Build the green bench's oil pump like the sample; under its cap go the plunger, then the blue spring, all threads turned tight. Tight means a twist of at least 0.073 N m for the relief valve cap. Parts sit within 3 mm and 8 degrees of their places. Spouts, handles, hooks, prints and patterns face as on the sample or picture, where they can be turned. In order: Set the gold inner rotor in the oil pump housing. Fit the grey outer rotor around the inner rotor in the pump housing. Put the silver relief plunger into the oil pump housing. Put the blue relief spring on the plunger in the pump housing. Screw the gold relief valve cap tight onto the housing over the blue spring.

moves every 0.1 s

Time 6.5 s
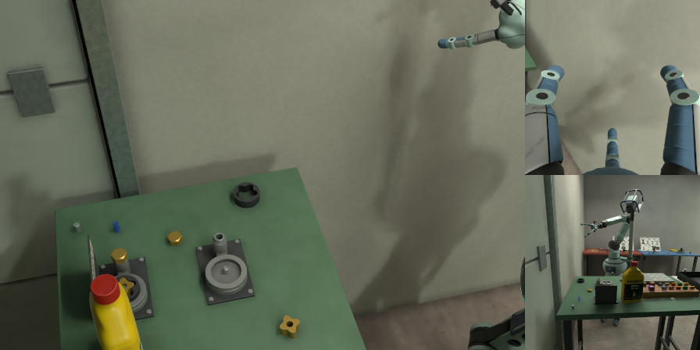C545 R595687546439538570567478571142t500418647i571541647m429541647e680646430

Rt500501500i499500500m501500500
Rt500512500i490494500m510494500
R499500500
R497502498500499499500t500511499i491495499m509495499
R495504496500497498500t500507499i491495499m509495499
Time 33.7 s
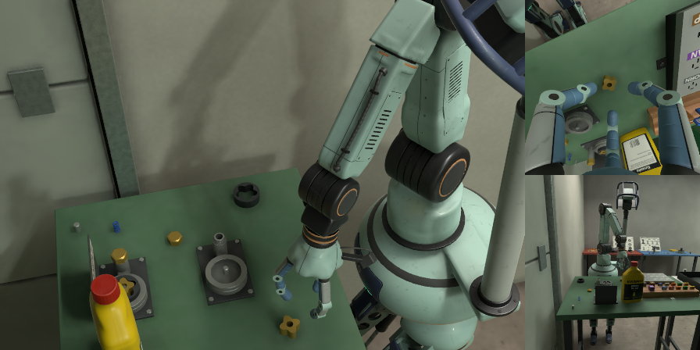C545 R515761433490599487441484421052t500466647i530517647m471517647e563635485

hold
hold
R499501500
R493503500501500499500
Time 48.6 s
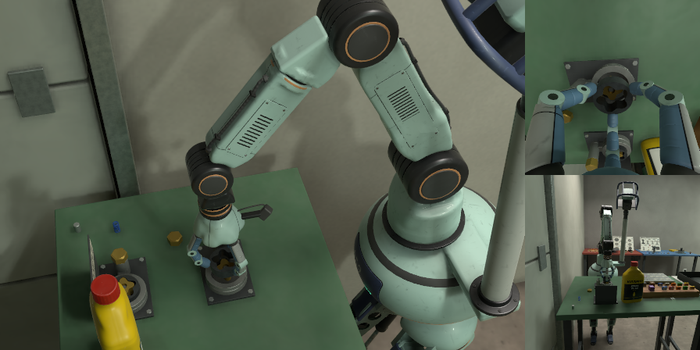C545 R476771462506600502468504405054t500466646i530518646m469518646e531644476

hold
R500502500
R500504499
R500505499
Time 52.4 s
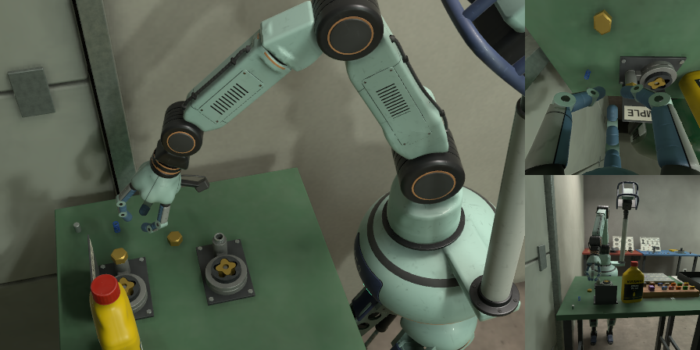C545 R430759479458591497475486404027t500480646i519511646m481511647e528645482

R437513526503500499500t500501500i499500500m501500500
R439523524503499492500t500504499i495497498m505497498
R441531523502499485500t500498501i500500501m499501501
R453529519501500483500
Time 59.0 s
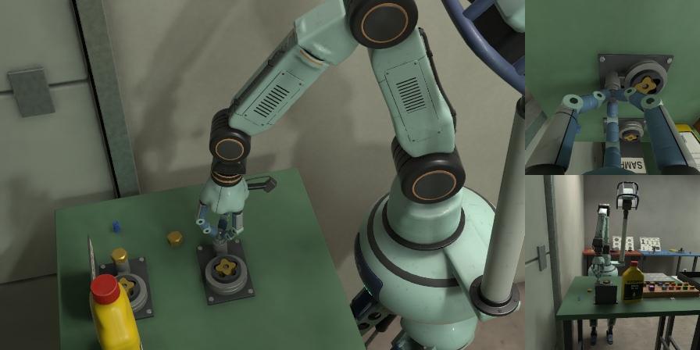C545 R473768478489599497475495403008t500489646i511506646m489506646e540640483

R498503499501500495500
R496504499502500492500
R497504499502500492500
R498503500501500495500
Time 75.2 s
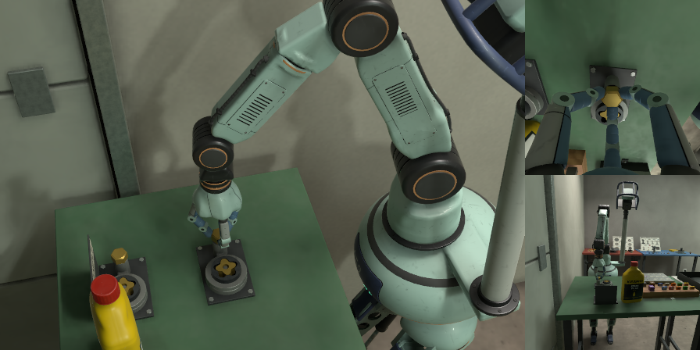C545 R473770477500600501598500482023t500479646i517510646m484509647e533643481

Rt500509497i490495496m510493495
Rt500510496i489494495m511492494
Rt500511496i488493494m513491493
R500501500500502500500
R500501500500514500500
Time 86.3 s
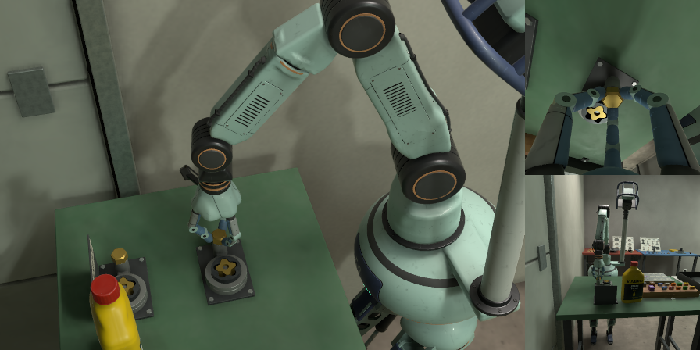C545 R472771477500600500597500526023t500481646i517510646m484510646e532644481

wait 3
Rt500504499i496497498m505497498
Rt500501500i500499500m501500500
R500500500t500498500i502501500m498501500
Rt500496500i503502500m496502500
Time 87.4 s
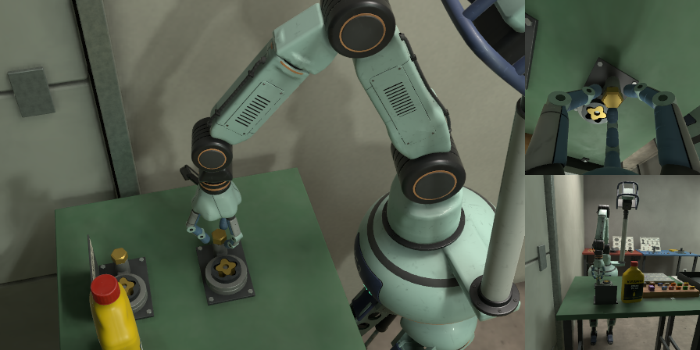C545 R472771477500600500596500526038t500473647i523514646m477513647e532644481

R500500500500492500500
R500500500500479500500
R500500500500464500500
R500500500500452500500
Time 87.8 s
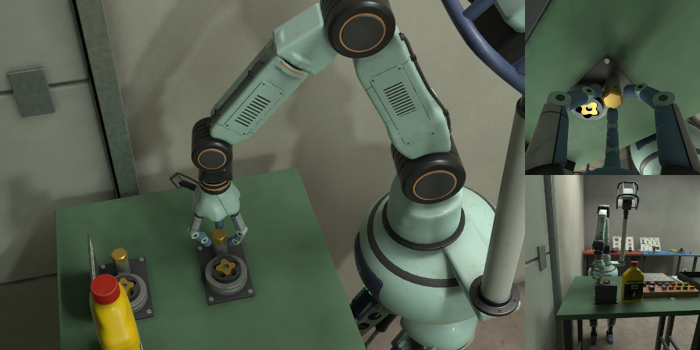C545 R472771477500600500578500562038t500473647i523514646m476514647e532644481

R500500500500446500500
R500500500500444500500
R500500500500444500500
R500500500500443500500
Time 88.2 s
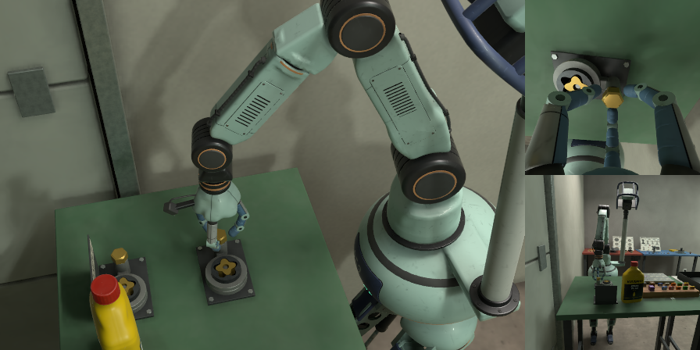C545 R472771477500600500505500600038t500473647i523514646m476514647e532644481

R500500500500443500500
R500500500500444500500
R500500500500444500500
R500500500500444500500
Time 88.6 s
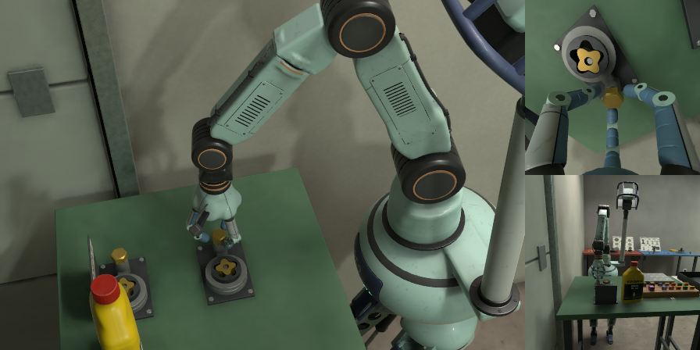C545 R472771477500600500428500570038t500473647i523514646m476514647e532644481

R500500500500443500500
R500500500500443500500
R500500500500444500500
R500500500501444500500
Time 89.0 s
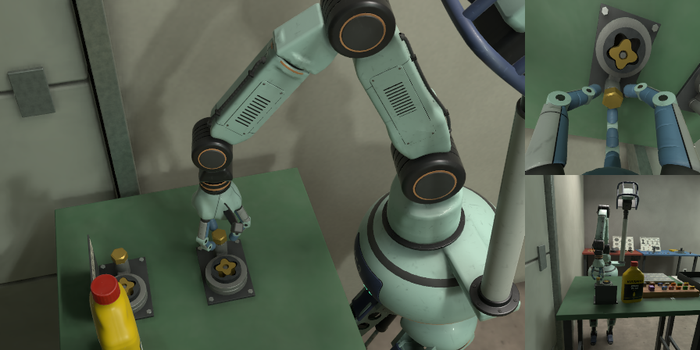C545 R472771477500600500400500491038t500473647i523514646m476514647e532644481

R500500500501444500500
R500500500500443500500
R500500500500444500500
R500500500500444500500
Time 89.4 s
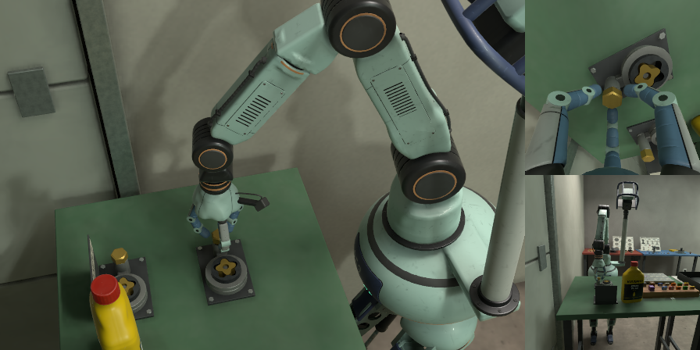C545 R472771477500600500441500419038t500473647i523514646m476514647e532643481

R500500500500443500500
R500500500501443500500
R500500500501443500500
R500500500500444500500
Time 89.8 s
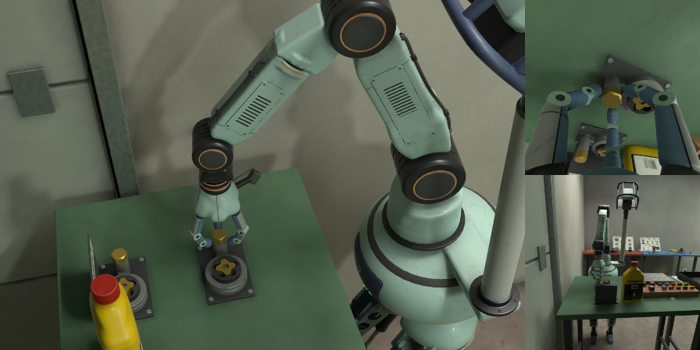C545 R472771477500600501524501403038t500473647i523514646m476514647e532644481

R500500500500449500500
R500500500501458500500
R500500500501472500500t500506500i496498500m505497500
R500500500500488500500
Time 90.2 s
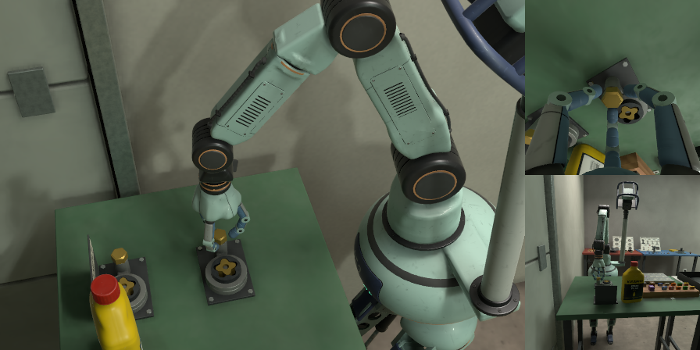C545 R472771477500600501570501429034t500476647i522513646m478512647e532644481

Rt500506500i496498500
Rt500506500i496497500m505497500
Rt500501500i496497500m505497500
Ri496497500m505497500
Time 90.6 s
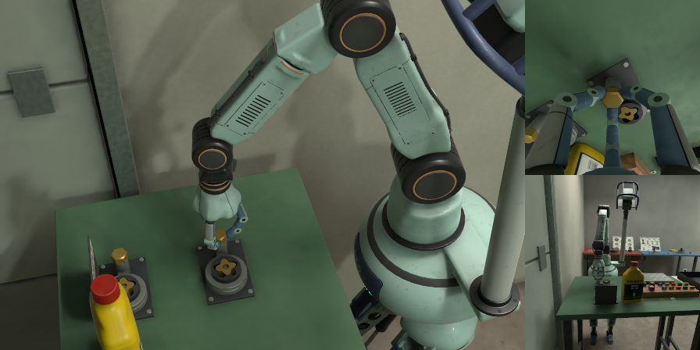C545 R472771477500600501571501429026t500479648i518510647m482510648e532644481

Rt500504498i498499499m503498498
Rt500509497i493496497m508496496
Rt500514495i489494494m513493493
Rt500514494i487493493m514492492
R501500500500508500500i487492493
R501500500500521500500
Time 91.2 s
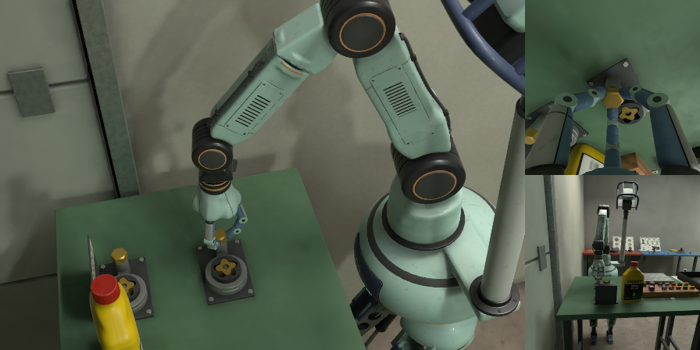C545 R472771478500600501567501426023t500481647i517510646m483510647e532644481

R501500500500535500500
R501500500499548500500
R501500500499555500500
R501499499500556500500
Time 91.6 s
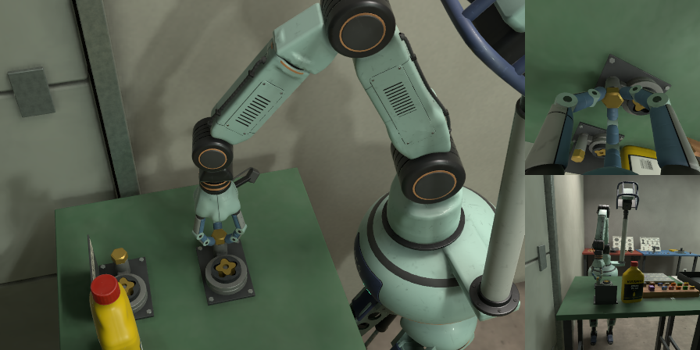C545 R472771478500600500507500400023t500481647i517510646m483510647e532644481

R500499499500556500500
R500500499499557500500
R500500499499557500500
R500499500500556500500
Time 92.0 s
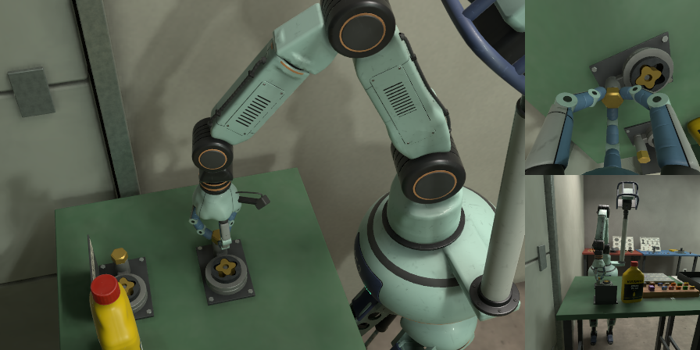C545 R472771478500600501429500429023t500481647i517510646m483510647e532644481

R500499499500557500500
R500500499499557500500
R500500500499557500500
R500499500500556500500
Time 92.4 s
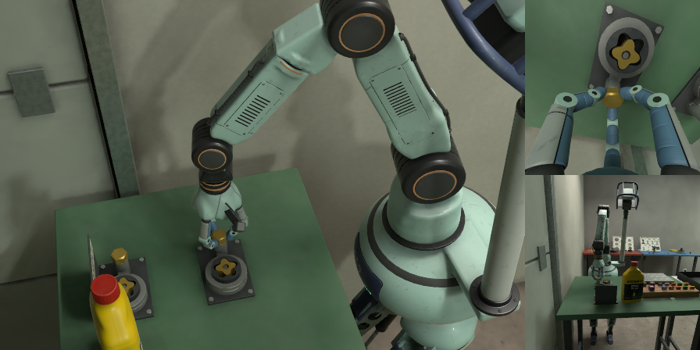C545 R472772478500600500400500507023t500481647i517510646m483510646e532644481

R500499500500557500500
R500500500500556501500
R500500500500556501500
R500499500500557500500
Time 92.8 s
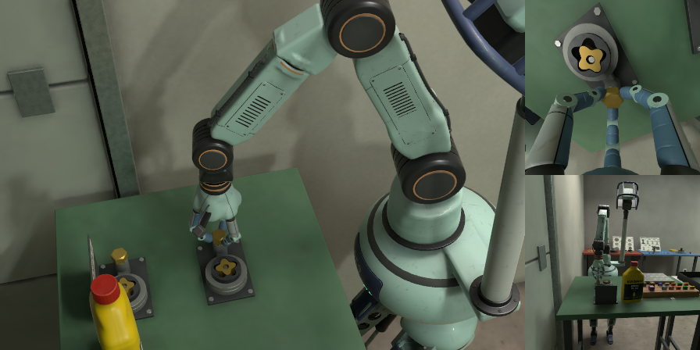C545 R472772477500600501440499580023t500481647i517510646m483510646e532644481

R500499500500557500500t500512495m513490493
R500500500500556500500
R500500500500557501500
R500499500500557501500
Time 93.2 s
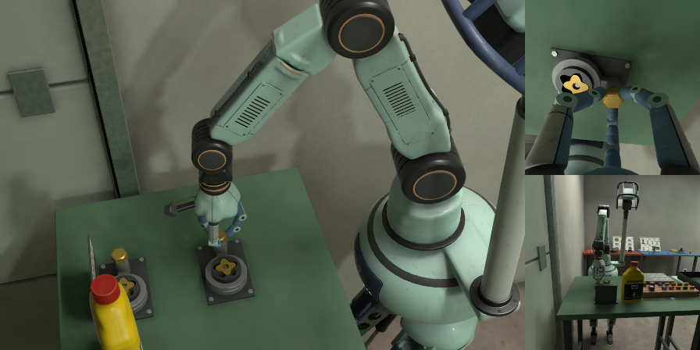C545 R472772477500600501522499598023t500481647i517510646m483510646e532644481

R500499500500556500500
R500500500499556500500
R500500500500551500500
R501499500500542500500
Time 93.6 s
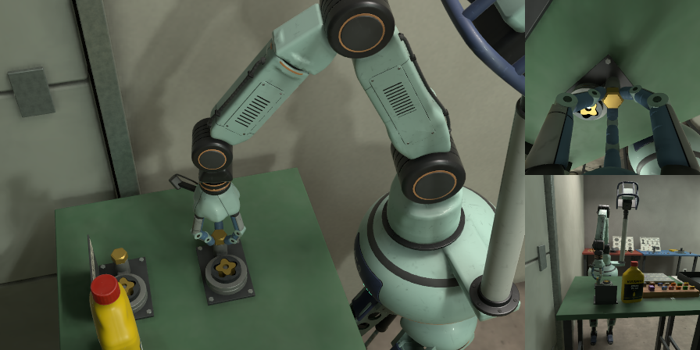C545 R472772477500600501587500550023t500481647i517510646m483510646e532644481

R501499500500528500500
R500500500500513500500
Rt500510495i489493494m511492494
Rt500509497i491494496m509493496
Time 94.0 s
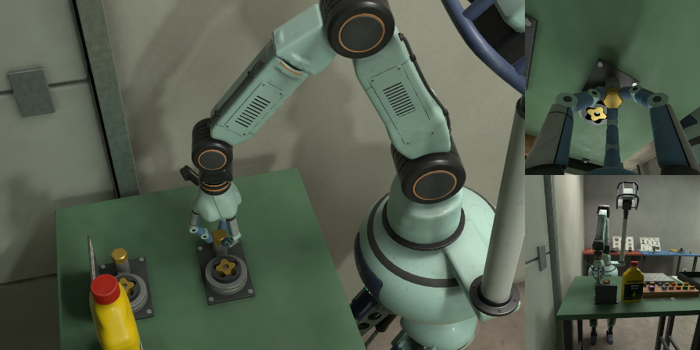C545 R472772477500600501596500526023t500481647i517510646m483510647e532644481

hold
Rt500505498i496497498m505497498
Rt500500499i499500500m501500500
Rt500498500i502501500m498501500
Rt500496500i503502500m496502500
Rt500492500i506503500m494503500
Ri506503500
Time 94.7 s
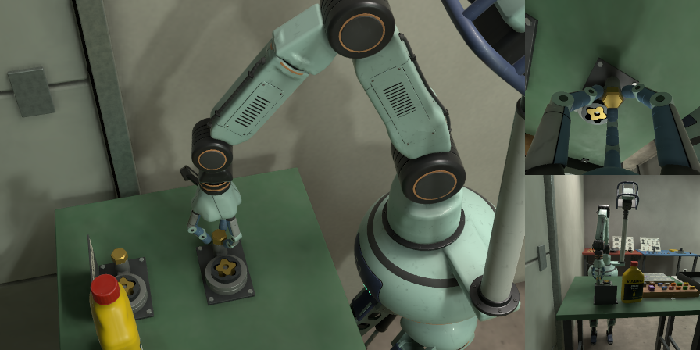C545 R472772477500600501596500526034t500474647i522513647m479512647e532644481

Rt500496500i503502500m497502500
hold
R500500500500492500500
R500500500500479500500
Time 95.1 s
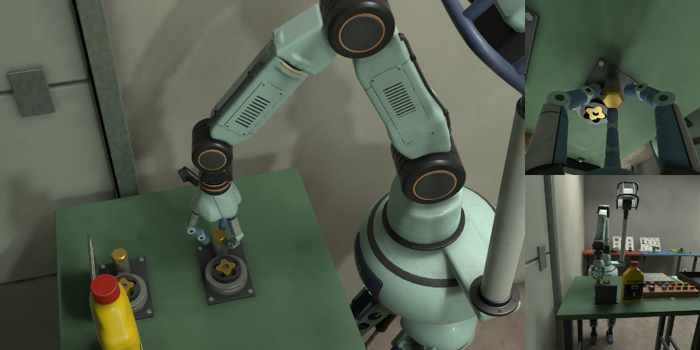C545 R472772477500600501594500535039t500472647i524514647m477513647e532644481

R500500500500465500500
R500500500500452500500
R500500500500446500500
R500500500500444500500
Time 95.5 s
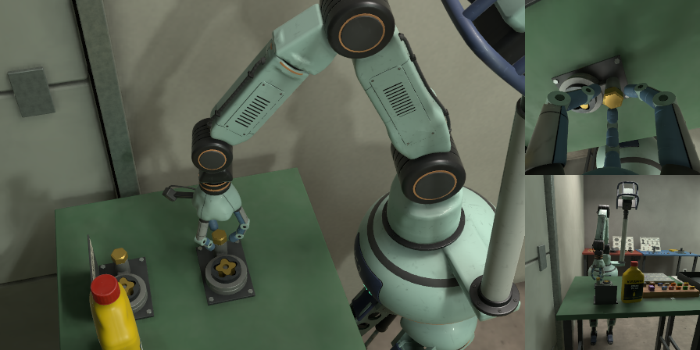C545 R472772477500600500547500588039t500472647i524514647m477514647e532644481

R500500500500443500500
R500500500500443500500
R500500500501443500500
R500500500501444500500
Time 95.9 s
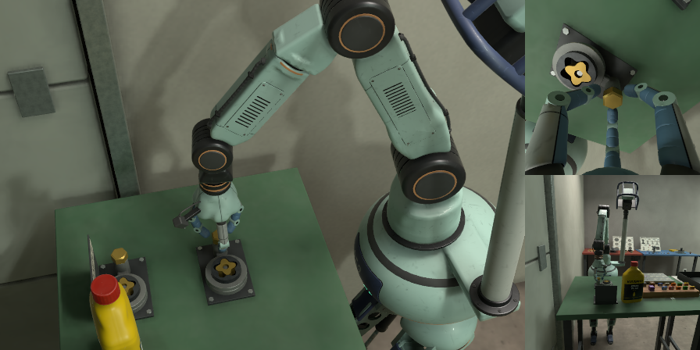C545 R472772477500600501463499593039t500472647i524514647m477514647e532644481

R500500500500444500500
R500500500500444500500
R500500500500443500500
R500500500500444499500
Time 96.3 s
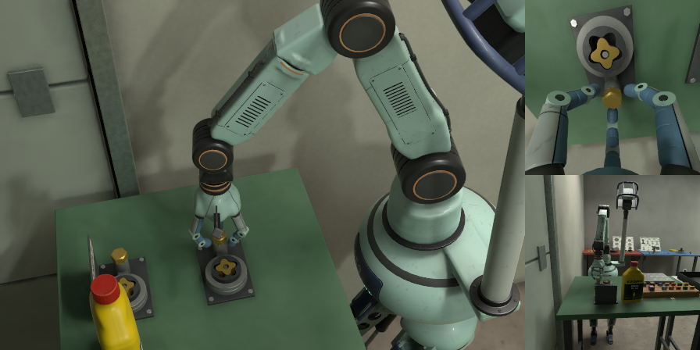C545 R472772477500600500406499533039t500472647i524514647m477514647e532644481

R500500501500444499500
R500500500500443500500
R500500500500444500500
R500500500501444500500
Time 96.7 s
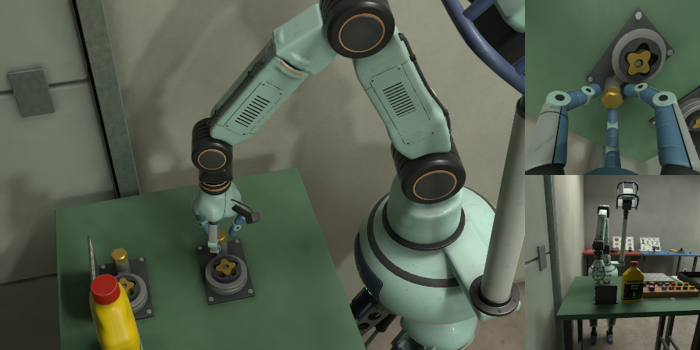C545 R472772478500600500413500451039t500472647i524514647m477514647e532644481

R500500500501444500500
R500500500500444500500
R500500500500444500500
R500500500500444500500
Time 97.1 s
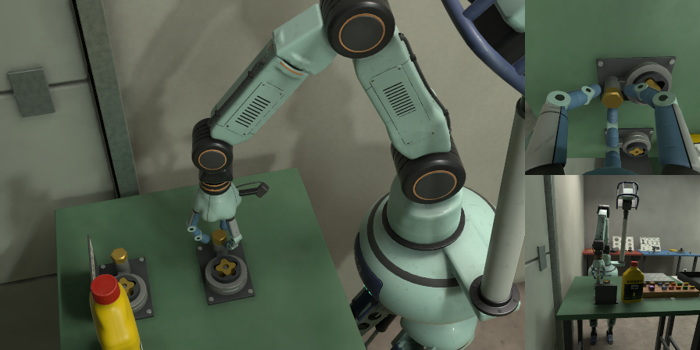C545 R472772477500600501480500402039t500472647i524514647m477514647e532644481

R500500500500444500500
R500500500500443500500
R500500500501449500500
R500500500501458500500
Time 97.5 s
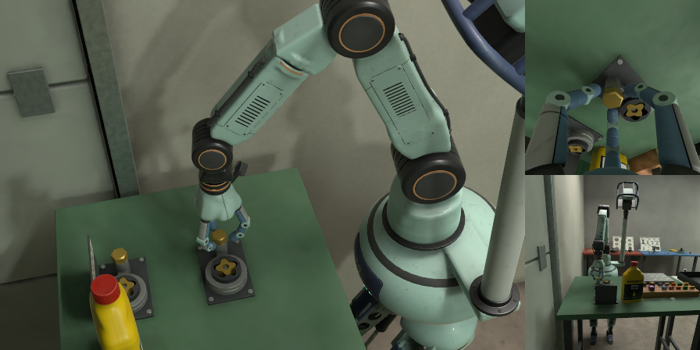C545 R472772477500600501556501417039t500472647i524514647m477514647e532644481

R500500500500472500500t500506500i496497500m505497500
R500500500500487500500
Rt500507499i496497500
Rt500507499i496497500m505497499
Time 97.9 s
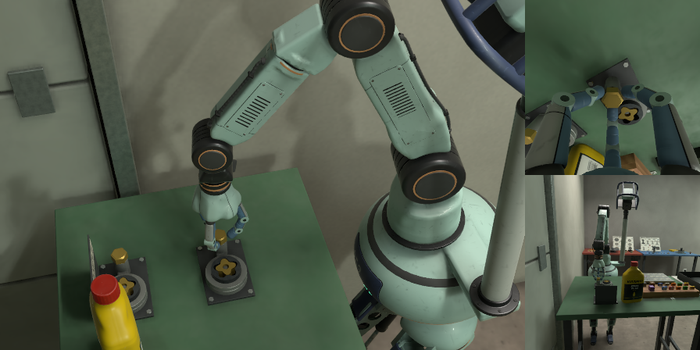C545 R472772477500600501571501429028t500478647i520511647m481511647e532644481

Rt500506500i496498500m505497500
Rt500501500i496498500m505497500
Rt500503499i497499499m503498499
Rt500507496i492496496m508495495
Rt500512494i488493493m513493492
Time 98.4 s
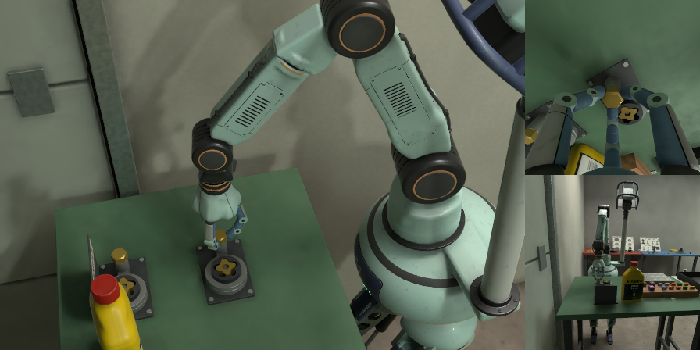C545 R472772477500600501570501429025t500480647i518510647m483510647e532644481

Rt500513494i487492493m514492492
R501499500500508500500t500512495
R501499500500522500500t500510496i489494495m511493494
R501499500500536500500t500509497i491495496m510494495
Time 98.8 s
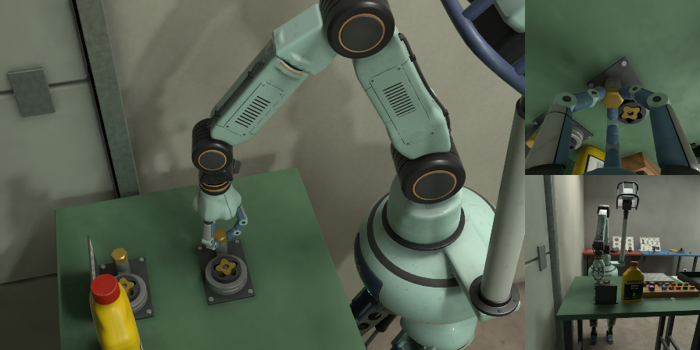C545 R472772477500600501559501419023t500481647i517510646m483510646e532644481

R501499500499549500500t500510496i490494495m511493494
R500500500499556500500t500511495i488493494m513492493
R500500500500557500500t500512495i488492494m514492493
R501499500500557500500
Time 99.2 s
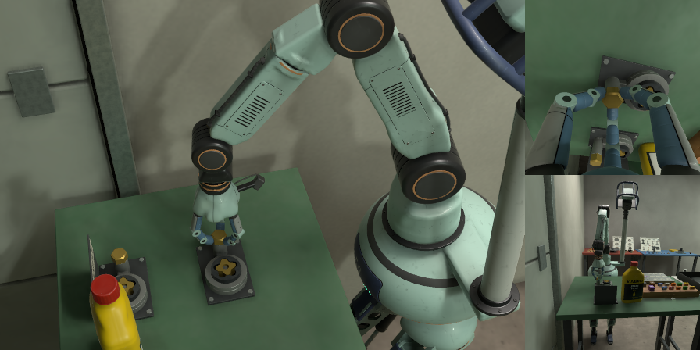C545 R472772478500600501483501401023t500481647i517510646m483510646e532644481

R501499499500558500500
R500500500500557500500
R500499500499557500500
R500499499499558500500
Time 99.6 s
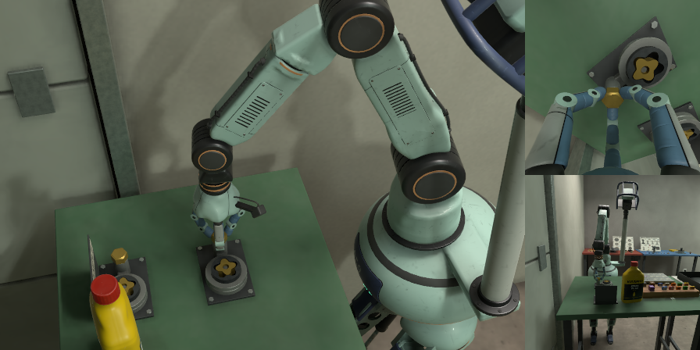C545 R472772478500600501414500449023t500481647i517510646m483510647e532644481

R500500499500558500500
R500499500500552500500
R500499500500543501500
R500500500500529501500
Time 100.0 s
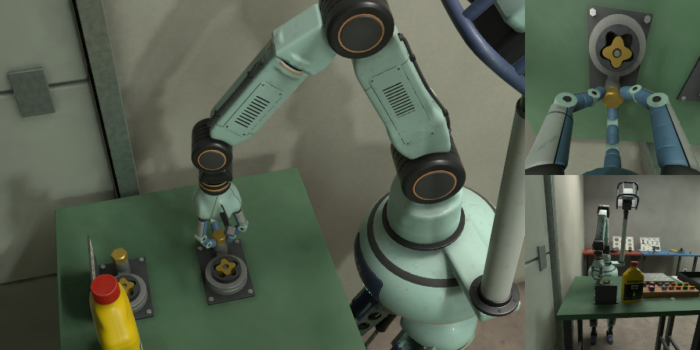C545 R472772478500600501403500524023t500481647i517510646m483510647e532644481

R500499499500513500500
Rt500510496i490493495m511492494
Rt500508497i492494496m509493495
Rt500509496i490494495m511492494
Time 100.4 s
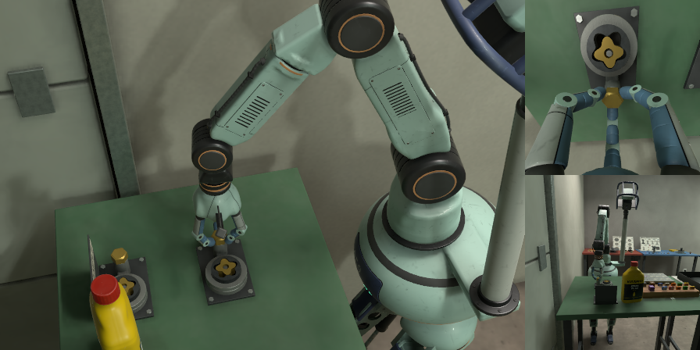C545 R472772478500600501406500535023t500481647i517510646m483510647e531644481

R500500500500507500500t500511495i488492494m513491493
R500500500500519500500m514491492
R500499500500531500500
R500499500500542500500t500508497i492494496m510493495
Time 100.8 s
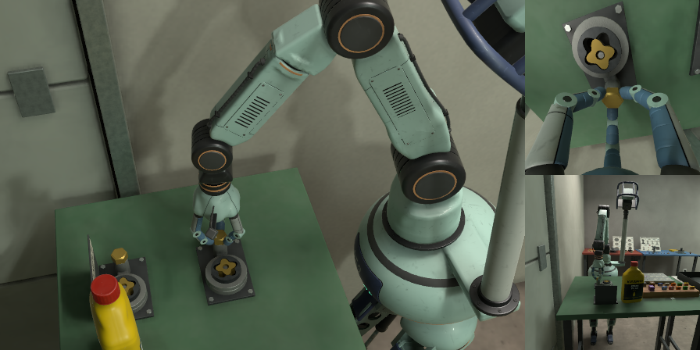C545 R472772478500600501419500559023t500481647i517510646m483510646e531644481

R500500500500544501500t500509496i491493495m511492494
R500500500500537501500t500510495i489493494m512491493
R500499500500524500500t500512495i487492494m513491493
R500499500500511500500t500508497i491495496m509493495
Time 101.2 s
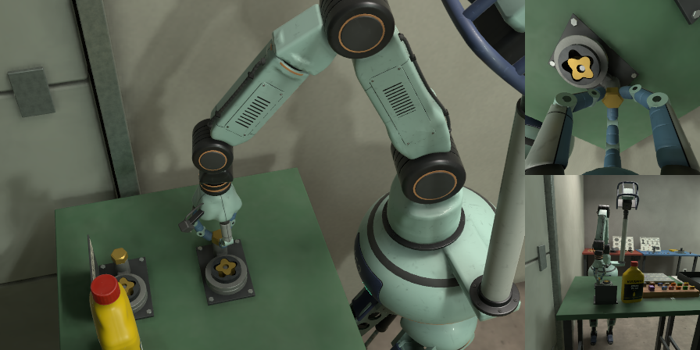C545 R472772478500600501461499592023t500481647i518509646m483510646e531644481

hold
Rt500509496m509492495
Rt500510495i489494494m511491494
R500500500500505500500t500512495i487493493m513490493
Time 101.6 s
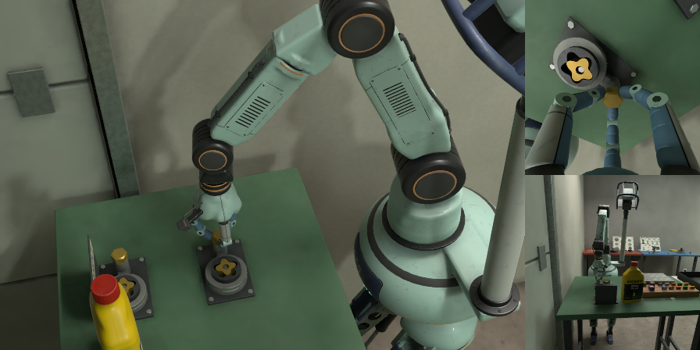C545 R472772478500600501464499593023t500481647i518509646m483510646e532644481

R500500500500513500500
R500499500500521500500
R500499500500528500500t500510496i489494495m510491494
R500499500500529500500t500508496i491496496m508492495
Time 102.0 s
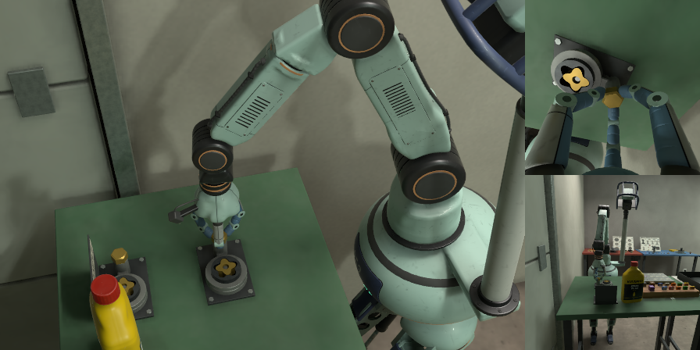C545 R473772478500600501498499600023t500481647i519507646m485512646e531644481

R500499500500525500500t500509496i488497495m508489495
R499500500500517500500t500511495i485498494m508487494
Rt500512495i482499493m508485493
Ri482501493m507484493
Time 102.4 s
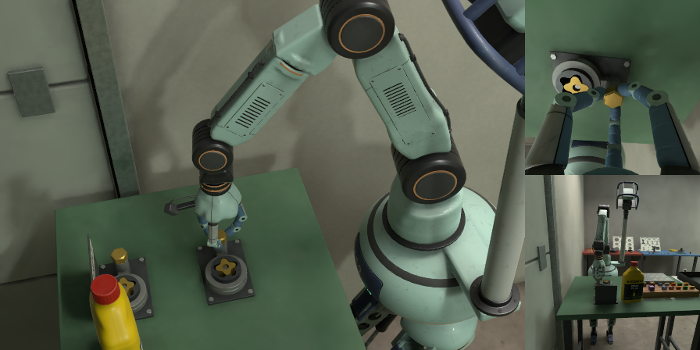C545 R473772477500600501517499599024t500480647i521506646m486513646e531644481

Ri481501493m507483493
Ri481502493m507482493
Rt500506498i491499497m505493497
Rt500501500i500499500m501500500
Rt500498500i502501500m498501500
Rt500496500i503503500m496501500
R499500500500501500500t500492499i506506500m491502500
Rt500492499i504507500m490501500
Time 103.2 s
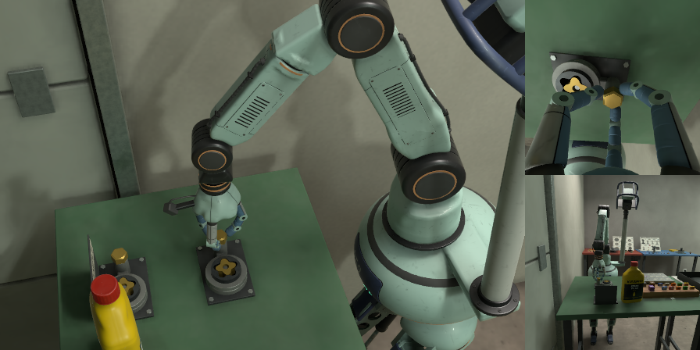C545 R472772477500600501518499598033t500475647i524508646m483515646e531644481

Rt500495499i501506500m492500500
Rt500499500m496499500
R501497500
R501493500500500501500
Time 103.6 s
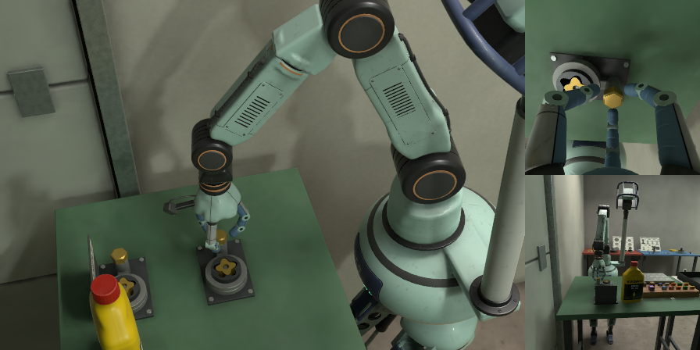C545 R472771477500600501518499598042t500471646i525514647m475515646e532644481

R508482501499500505500
R519467502499500512500
R526457502499500520500
R525454501499500525500
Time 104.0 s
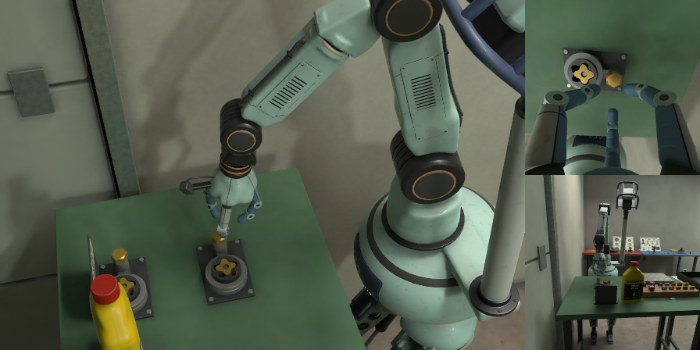C545 R478758478482598499518504598042t500471646i525514647m475515646e554636483

R517463501499500522500
R507478500499500515500
R501490500499500508500
R499497500500500503500
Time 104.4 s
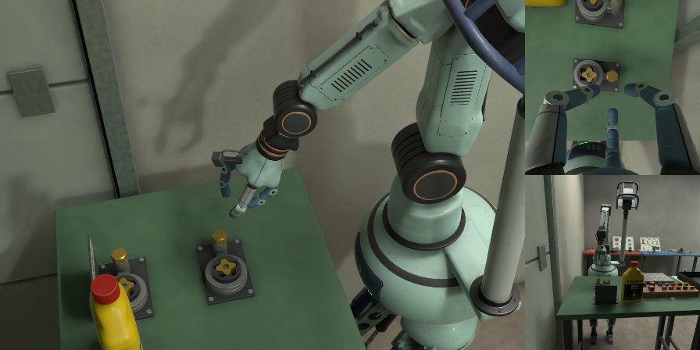C545 R482746478458591497516511598042t500471646i525514647m475515646e577634485

hold
R500500500
hold
hold
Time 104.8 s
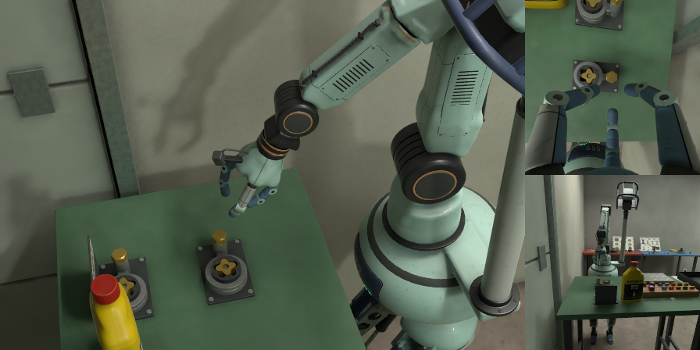C545 R482746478458591497516511598042t500471646i525514647m475515646e577634485

hold
hold
hold
hold
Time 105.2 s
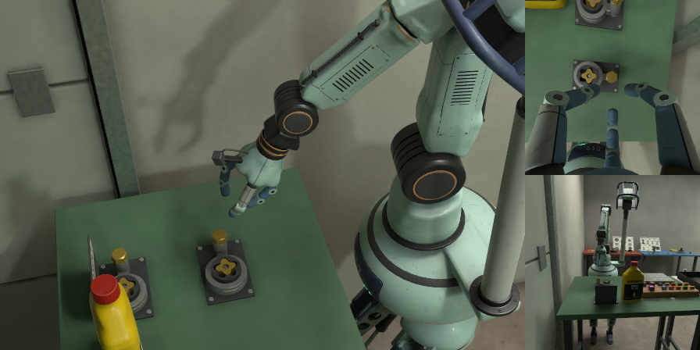C545 R482746478458591497516511598042t500471646i525514647m475515646e577634485

hold
hold
hold
hold
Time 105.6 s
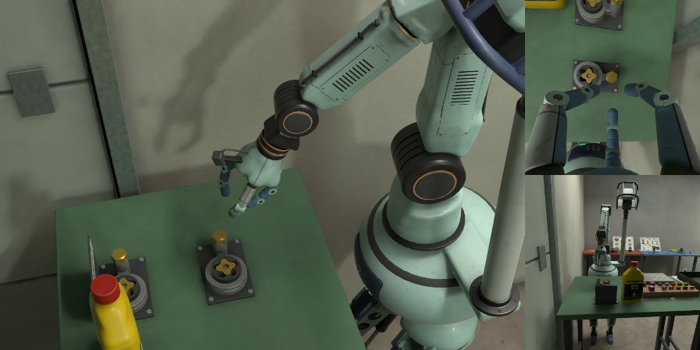C545 R482746478458591497516511598042t500471646i525514647m475515646e577634485

done
